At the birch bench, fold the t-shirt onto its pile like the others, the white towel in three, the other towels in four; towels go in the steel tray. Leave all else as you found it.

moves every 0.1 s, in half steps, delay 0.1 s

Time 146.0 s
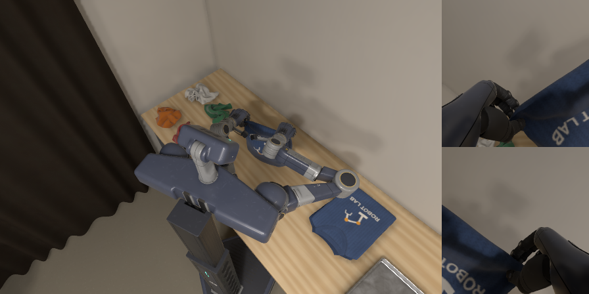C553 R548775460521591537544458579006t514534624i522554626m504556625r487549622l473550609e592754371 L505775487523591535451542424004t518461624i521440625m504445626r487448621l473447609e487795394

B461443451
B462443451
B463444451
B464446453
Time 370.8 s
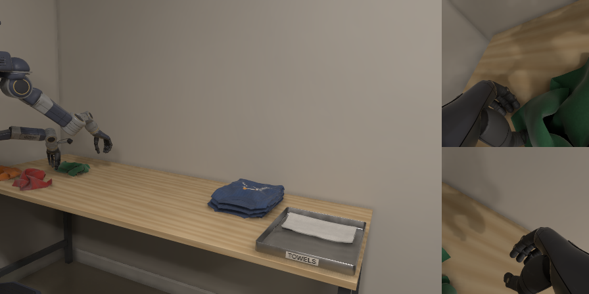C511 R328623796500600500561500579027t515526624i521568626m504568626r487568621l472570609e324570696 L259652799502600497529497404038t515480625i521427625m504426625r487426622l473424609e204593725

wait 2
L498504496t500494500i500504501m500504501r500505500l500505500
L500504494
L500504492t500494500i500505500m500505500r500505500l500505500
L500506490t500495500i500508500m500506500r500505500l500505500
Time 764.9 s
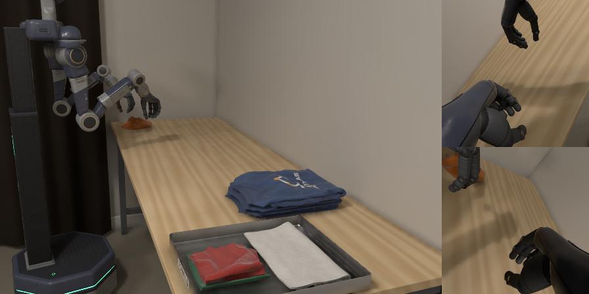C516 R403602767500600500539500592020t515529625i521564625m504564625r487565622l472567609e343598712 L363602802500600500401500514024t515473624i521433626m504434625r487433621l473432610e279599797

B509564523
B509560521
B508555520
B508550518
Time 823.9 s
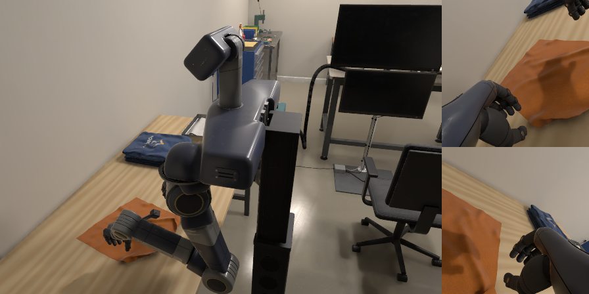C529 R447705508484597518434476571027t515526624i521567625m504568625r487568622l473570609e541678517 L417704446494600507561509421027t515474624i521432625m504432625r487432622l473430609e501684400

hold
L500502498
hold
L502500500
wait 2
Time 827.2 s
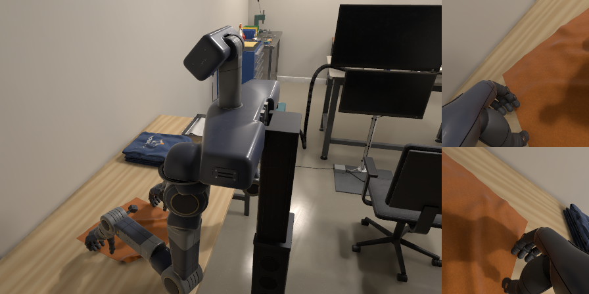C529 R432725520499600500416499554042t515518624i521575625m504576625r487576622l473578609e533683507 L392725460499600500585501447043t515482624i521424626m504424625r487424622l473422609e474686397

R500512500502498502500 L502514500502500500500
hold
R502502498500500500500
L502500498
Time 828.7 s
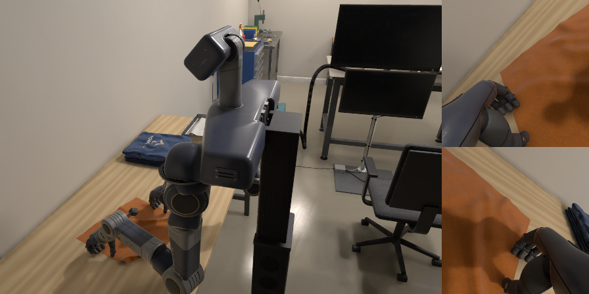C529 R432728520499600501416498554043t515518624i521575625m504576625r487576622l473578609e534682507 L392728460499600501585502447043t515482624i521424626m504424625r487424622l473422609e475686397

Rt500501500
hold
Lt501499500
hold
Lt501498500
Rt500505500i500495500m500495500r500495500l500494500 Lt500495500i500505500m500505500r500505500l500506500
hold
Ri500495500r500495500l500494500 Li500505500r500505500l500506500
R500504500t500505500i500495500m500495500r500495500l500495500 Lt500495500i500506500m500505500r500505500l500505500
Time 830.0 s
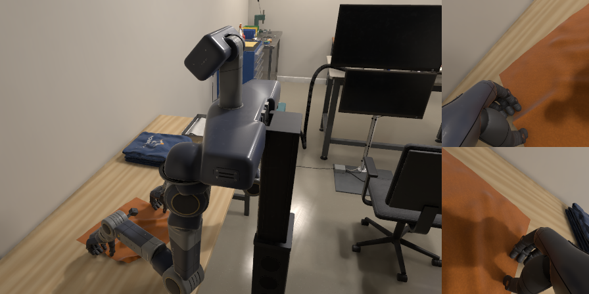C529 R432728520499600501416499554028t514523625i521565625m504566625r487566622l472567609e533683507 L392728460499600501585502447028t514477625i521435626m504434625r487434622l473433609e475686397

Rt501506500i500495500m500495500r500495500l500496500 Lt501494500i500506500m500505500r500505500l500505500
Rt500507500i500495500m500495500r500495500l500496500 Lt501494500i499507500m500505500r500505500l500505500
Rt500507500i500495500m500495500r500495500l500496500 Lt501494499i499507499m500505500r500505500l500505500
Rt500507500i500495500m500495500r500495500l500496500 Lt500494499i500507499m500505500r500505500l500505500
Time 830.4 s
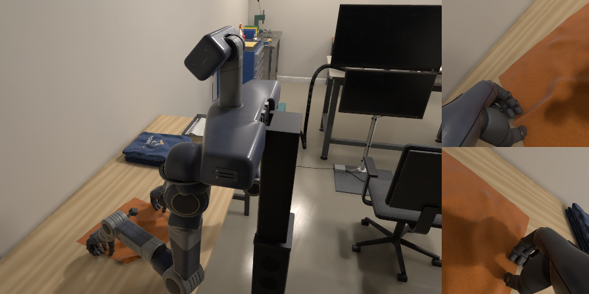C529 R432727520499600501416499554016t515528625i521559625m504560625r487560622l472561609e534682507 L392728460498600501585502447016t515472625i521442626m504440625r487440622l473440609e475686397

Rt500507499i500495500m500495500r500495500l500496500 Lt500494500i500507500m500505500r500505500l500505500
Rt501508499i500494500m500495500r500494500l500496500 L502506500m500505500r500505500l500505500
Ri500494500m500495500r500494500l500495500 Lt500496500i500506499m500505500r500505500l500505500
Rt501506500i500493499m500495500r500494500l500495500 Lt500494500i500505498m500505500r500506500l500505500
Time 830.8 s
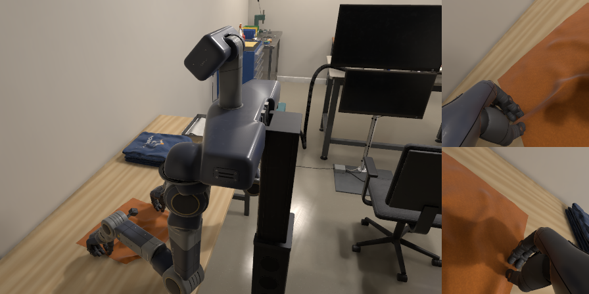C529 R432728520499600501416499554005t515534625i521554626m504554625r487553622l472556609e534682507 L392728460498600501585502447005t515467625i521449626m504446625r487447622l472446609e475686397

Rt500507500i500493498m500495500r500495500l500495500 L502508498t501493500m500505500r500506500l500505500
Rt500502500i499496499m500499500l501495500 Lt501498500m500505500
Rt501507498i499496498m501498499 L502508498t501493498m500501499
Rt501512496i499493497m501497498 Lt501488496i499506498m500503498
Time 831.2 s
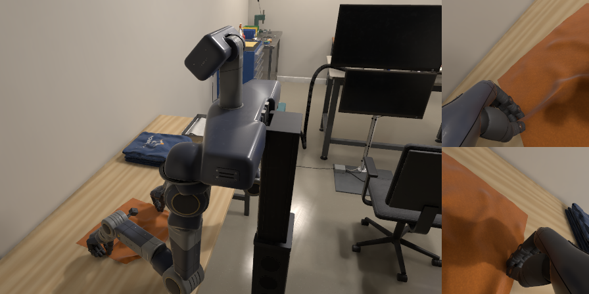C529 R432727520499600501416498554000t515538625i521549625m504550625r487547622l472550609e534682507 L392728460498600501585502447001t515466626i521450625m504450626r487453622l472451609e475686397

Rt501514495i499493497m500496498 Lt502484495i499508497m501503498
R502506500m500497499 L502506498
Rt502513496
hold
hold
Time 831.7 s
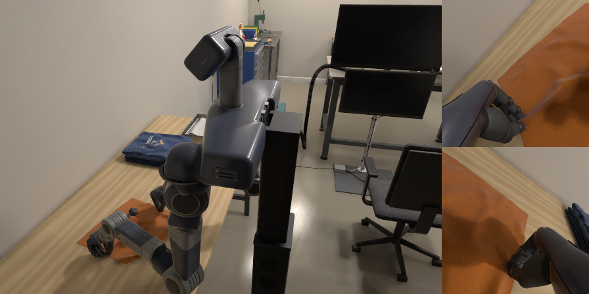C529 R432728520499600501416498554000t513539625i520546624m504547625r487547622l473549609e534682507 L392728460498600501585502447000t515465625i521451625m505450625r487453622l473451609e475686397

hold
hold
hold
hold
hold
R502504500
hold
hold
hold
hold
hold
hold
hold
hold
hold
hold
L502508498
hold
L502506498
hold
hold
hold
hold
hold
hold
hold
hold
hold
hold
hold
hold
hold
hold
L502508500
hold
L502506498
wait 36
R502498502
R502492502500498500500
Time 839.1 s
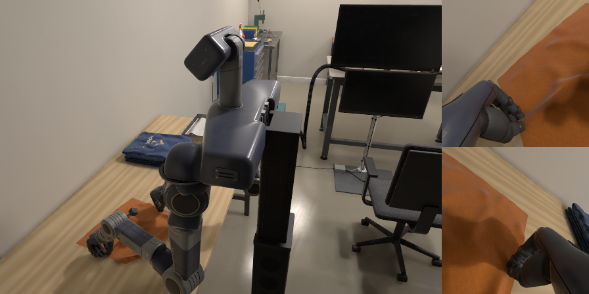C529 R432728520499600501416499554000t513539625i520547624m504547625r487547622l473549609e534682507 L392728460499600501585502447000t515465625i521451625m505450625r487453622l473451609e475686397

R500486500500498500500
R500486500
R500490500
hold
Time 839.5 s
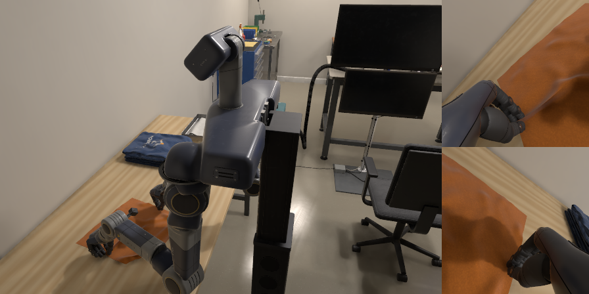C529 R432725520499600501415499553000t513539625i520547624m504547625r487547622l473549609e533683507 L392728460499600501585502447000t515465625i521451625m505450625r487453622l473451609e475686397

Rt502504499i501502500m500502500r500504500l500504500
Rt502503499i501503501
hold
Ri501504501
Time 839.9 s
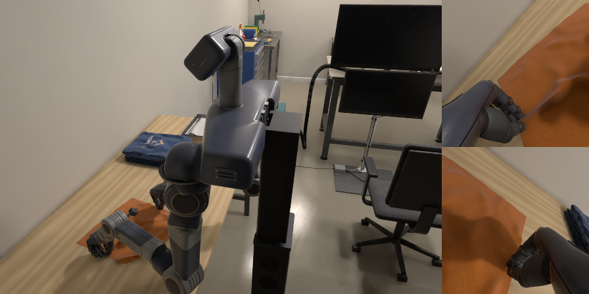C529 R432725520499600501415499553000t514539625i521548625m504549625r487550622l473552609e533683507 L392728460499600501585502447000t515465625i521451625m505450625r487453622l473451609e475686397

R500498500500498500500t501500499i501508502m500503501r500503500l499504501
R498498500t501490500i501513502m500512501r500511501l498511501
R498498502500498500500t500480501i501524501m500524502r500523501l499520501
R498498502500496500500t500479500i500525499m500519500r500518500l500520500
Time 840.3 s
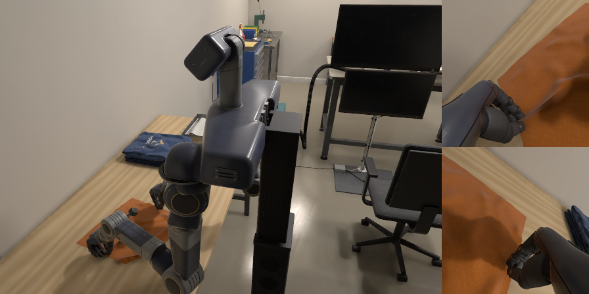C529 R431725520499600501415499552006t515535624i522554627m504556626r487557622l471559610e533683507 L392728460499600501585502447000t515465625i521451625m505450625r487453622l473451609e475686397

R498498502i499518498m500512499l501512500
R498498502500498500500t501494499i499508498m500507499r500507499l501508499
R498498502500498498500
R498498502500496500500
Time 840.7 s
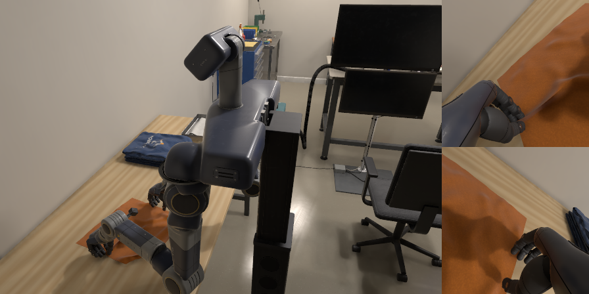C529 R431725521499600501413499550043t515517624i521576625m504574625r487574622l472577610e532683506 L392728460499600501585502447000t515465625i521451625m505450625r487453622l473451609e475686397

R498498502500496500500
R498498502
R496498501500498500500
R498498502500496500500
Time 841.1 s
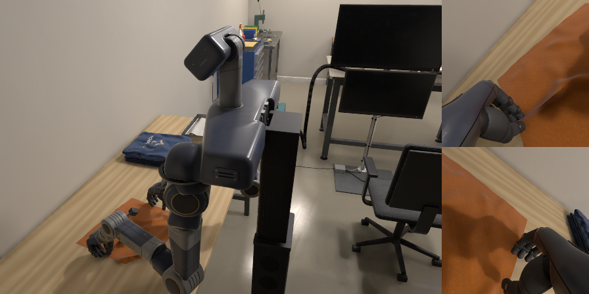C529 R430724521500600500412499548044t515517624i521576625m504576625r487577622l472578609e531683506 L392728460499600501585502447000t515465625i521451625m505450625r487453622l473451609e475686397

hold
R500500500
hold
hold
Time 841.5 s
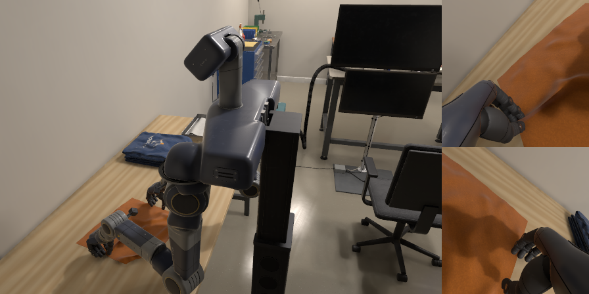C529 R429724522500600500412500547044t515517624i521576625m504576625r487577622l472578609e531683505 L392728460499600501585502447000t515465625i521451625m505450625r487453622l473451609e475686397

hold
R502504498
R502510498
R502512498
R500512498
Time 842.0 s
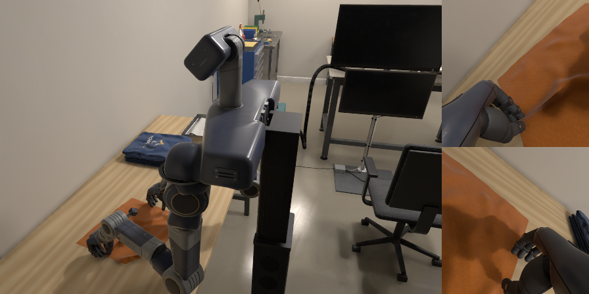C529 R430726522500600500412500547044t515517624i521576625m504576625r487577622l472578609e531683506 L392728460499600501585502447000t515465625i521451625m505450625r487453622l473451609e475686397

hold
R502500500498502500500
R502498500
R500500498500500500500
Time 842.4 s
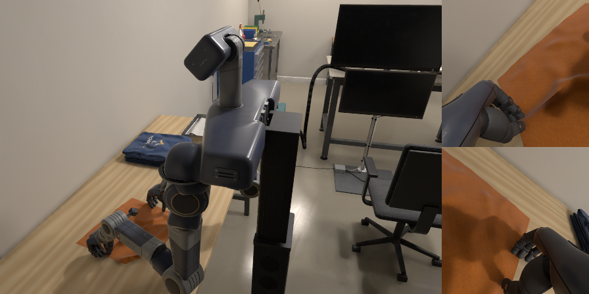C529 R430727522500600499412500548044t515517624i521576625m504576625r487577622l472578609e531683506 L392728460499600501585502447000t515465625i521451625m505450625r487453622l473451609e475686397

R500500498
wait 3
R502502500
R502504500
hold
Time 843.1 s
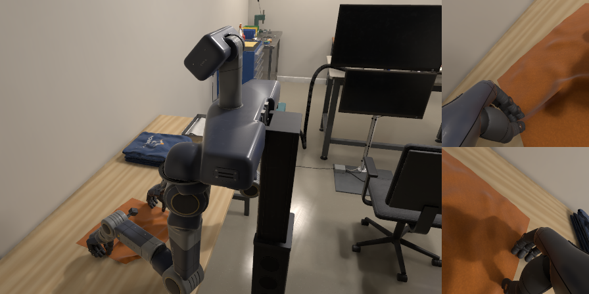C529 R429727522500600500412500547044t515517624i521576625m504576625r487577622l472578609e531683506 L392728460499600501585502447000t515465625i521451625m505450625r487453622l473451609e475686397

R500502498
R500504498
hold
R502504498
hold
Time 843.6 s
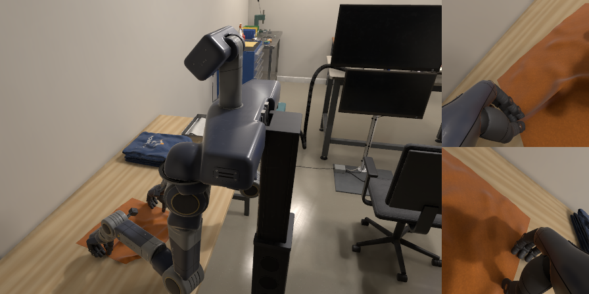C529 R429728522500600500412500547044t515517624i521576625m504576625r487577622l472578609e531683506 L392728460499600501585502447000t515465625i521451625m505450625r487453622l473451609e475686397

hold
Rt500506500i500496500m500495500r500494500l500496500
R502506498
Ri500496500l500496500
Rt500505500i500496500m500496500r500494500l500495500
Ri500496500m500496500r500494500
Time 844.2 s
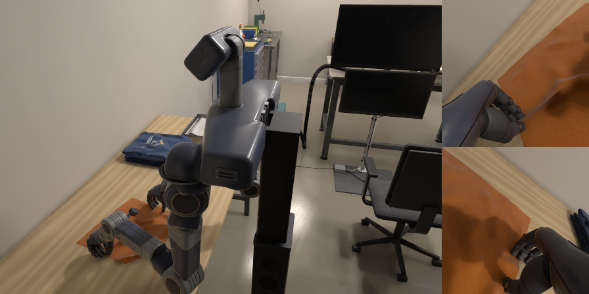C529 R430728521500600500412500547037t515520624i521572625m504571625r487571622l472574609e531683506 L392728460498600501585502447000t515465625i521451625m505450625r487453622l473451609e475686397

Ri500496500m500496500r500494500l500495500
Rt500505500i500496500m500496500r500494500l500495500
R502504500i500496500m500496500r500494500l500495500
Rt501505500i500496500m500496500r500494500l500494500
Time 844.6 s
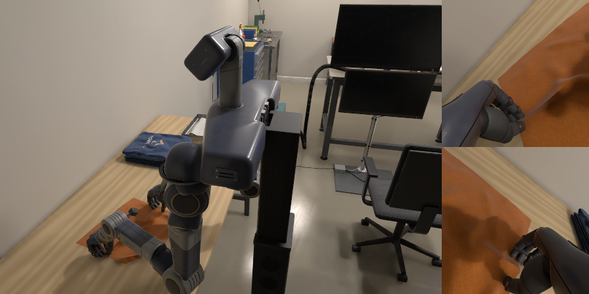C529 R430728521500600500412500547030t514522624i521567625m504567625r487563622l472568609e531683506 L392728460498600501585502447000t515465625i521451625m505450625r487453622l473451609e475686397

Rt501505500i500496500m500496500r500494500l500494500
R500506500t501506500i500496500m500496500r500494500l500494500
Rt500506500i500496500m500496500r500494500l500494500
R502506500t500507500i500496500m500496500r500494500l501494500
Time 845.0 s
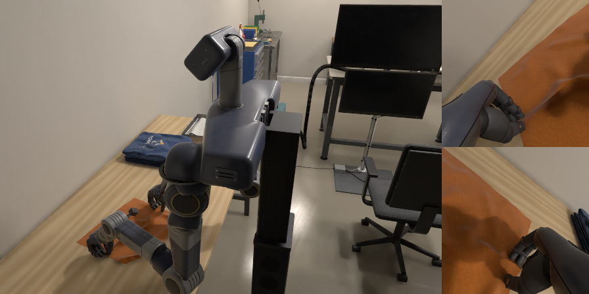C529 R429728521500600500412500547021t514526625i521562625m504562625r487556622l472561609e531683505 L392728460498600501585502447000t515465625i521451625m505450625r487453622l473451609e475686397

Rt501507499i500495500m500496500r500494499l501494500
Rt501507499i500495500m500496500r500494499l500494500
Rt501507500i500495500m500496500l500494500
R502504500t500505500i500495500m500496500l500495500
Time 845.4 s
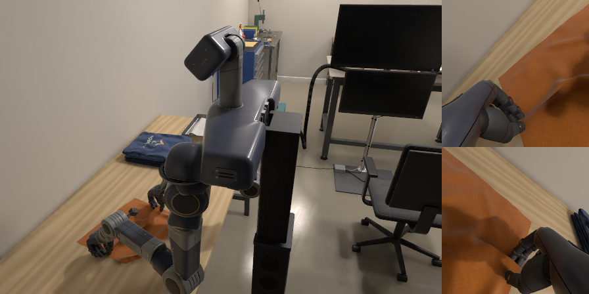C529 R429728521500600500412500547010t515532624i521557625m504557625r487548621l472553610e531683505 L392728460499600501585502447000t515465625i521451625m505450625r487453622l473451609e475686397

Rt500505500i500495500m500495500
R502506500t500507500i500494500m500495500
Ri500494499m500495500
Rt500503499i500493498m500495500
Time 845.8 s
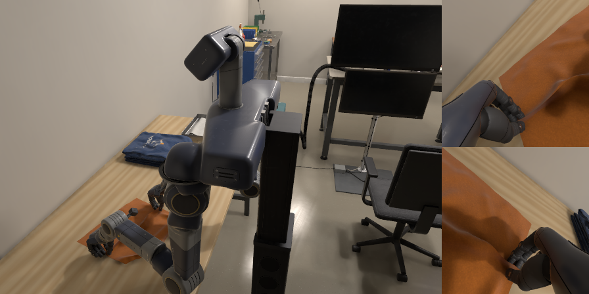C529 R429727521500600500412500547002t515535625i521553626m504552625r487547621l472549610e531683506 L392728460499600501585502447000t515465625i521451625m505450625r487453622l473451609e475686397

Rt500507499i500496499m500499500
Rt501512497i499494498m500498499
R502506500t501517495i499493497m500498498
Rt501517495i499491497m500496498
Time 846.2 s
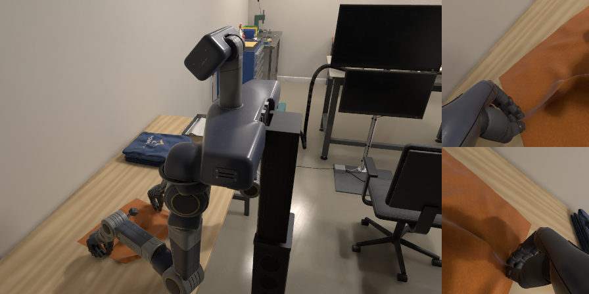C529 R429727521500600500412500547000t515536626i521551626m504550626r487547621l472549610e531683505 L392728460498600501585502447000t515465625i521451625m505450625r487453622l473451609e475686397

R502504500
hold
R502506500
hold
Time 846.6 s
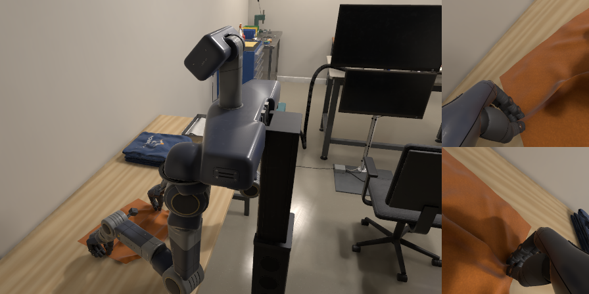C529 R429727521500600500412500547000t515538625i522551626m503550626r487547621l472549610e531683505 L392728460499600501585502447000t515465625i521451625m505450625r487453622l473451609e475686397

Rt501516495
hold
hold
hold
hold
hold
R502504500
hold
R502506500
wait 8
R504492501 L502494498
R504480501502502502500 L502480498
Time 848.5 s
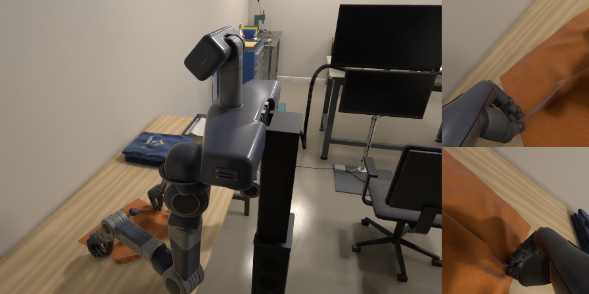C529 R430727522500600500412500547000t515538625i522551626m503550626r487547621l472549610e531683505 L392727460499600501585501447000t515465625i521451625m505450625r487453622l473451609e475686397

R502470500 L502470498
R505464497502502502500 L507464497500498502500
R505458497504502503500 L509460493
R507456497503500505500 L512456492502496502500
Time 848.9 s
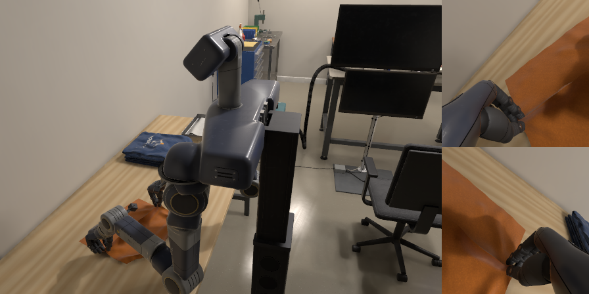C529 R430720522498600502413497549000t515538625i522551626m503551626r487547621l472549610e531683506 L393720460498600501585502448000t515465625i521451625m505450625r487453622l473451609e475686397

R507452495 L514452490502494502500
R507448493500498502500 L518448489502496502500
R507446493502498502500 L518446487502496502500
R509448493502498502500 L518448487502494502500
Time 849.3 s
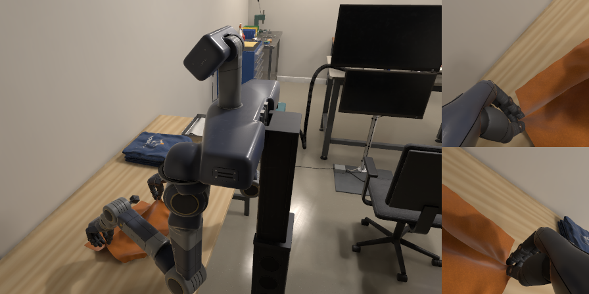C529 R431708521496600502412495548000t515538625i522551626m503551626r487547621l472549610e531683505 L396709457496600502587505451000t515465625i521451625m505450625r487453622l473451609e477686397

R510450491502498502500 L521450485502494502500
R510452491502496502500 L523452484500494502500
R510456488502494502500 L528456480500492502500
R513460486502492502500 L532460479502492502500
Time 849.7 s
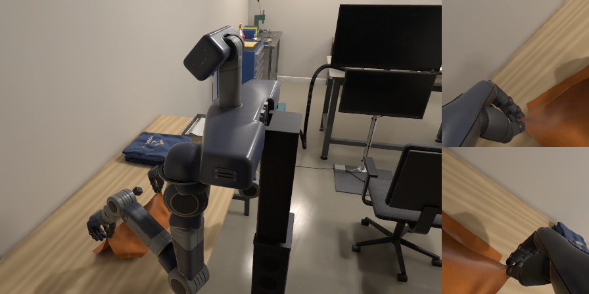C529 R433698519494600503411493545000t515538625i522551626m503551626r487547621l472549610e530684505 L400698454494600503589507456000t515465625i521451625m505450625r487453622l473451609e480686397

R513462484502490502500 L537464476502490502500
R513464484500488502500 L537464472500488502500
R513466482500488502500 L539466472500490502500
R513466484502488502500 L539466474502490502500
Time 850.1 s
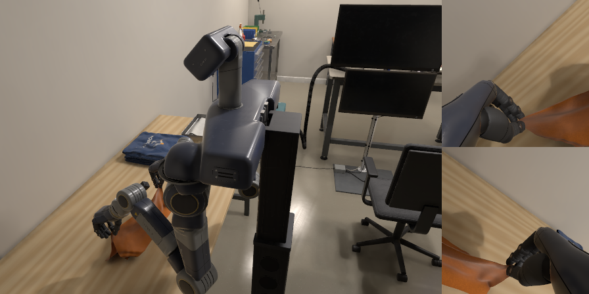C529 R435690515492600503408491538000t515538625i522551626m503551626r487547621l472549610e530684505 L408690448491600503592509463000t515465625i521451625m505450625r487453622l473451609e486686396

R513468482502488502500 L537466474502490502500
R513466482501490504500 L537466472500490502500
R513466482500490502500 L539468472500488502500
R513468484500490502500 L537470474500490502500
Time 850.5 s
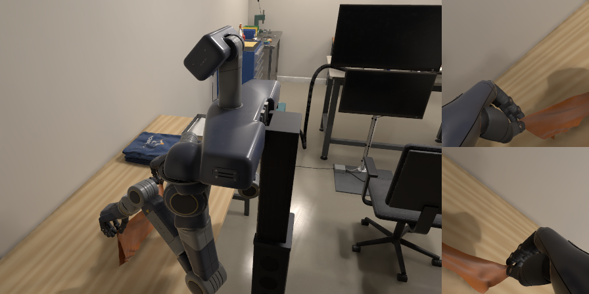C529 R438683512489599503405489530000t515538625i522551626m503551626r487547621l472549610e528684505 L416683443489599503595511471000t515465625i521451625m505450625r487453622l473451609e492686396

R508480491 L523480484500494502500
R505494497500498500500
hold
hold
